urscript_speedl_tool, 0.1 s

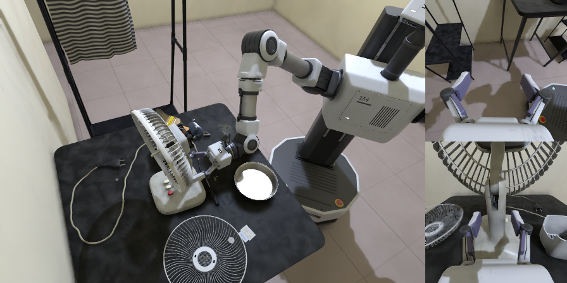R -4 688 452, -85 7 -52, -52 0 85, 60. L 845 738 279, -81 51 -28, -31 2 95, 96. Camera 1533, 8 77 64, 100 -10 0

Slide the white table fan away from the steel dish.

speedl(in_tool([0.004, 0.001, 0.002, -0.09, -0.01, -0.01]), a=5) # right
rq_move(183) # right
speedl(in_tool([0.000, 0.000, 0.000, 0.00, 0.00, 0.00]), a=5) # left
rq_move(0) # left
